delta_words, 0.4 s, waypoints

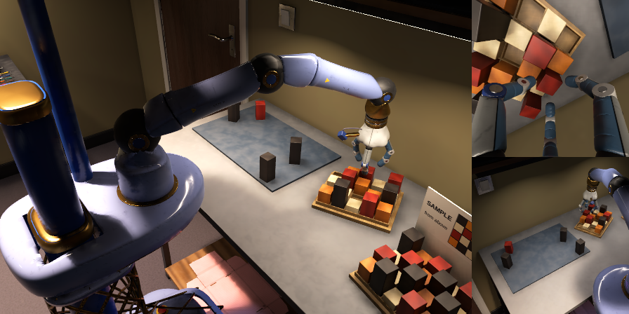R 386 712 987, 5 99 9, 47 -10 88, 55, tips 0 -35 146, 31 18 146, -31 18 146. Base. Camera 817, -1 57 82, 100 2 0

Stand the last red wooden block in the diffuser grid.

R left 43 up 29 away 68 tipaway 2 ccw 4 open 1t500499500i501499500m500500500 B500500500
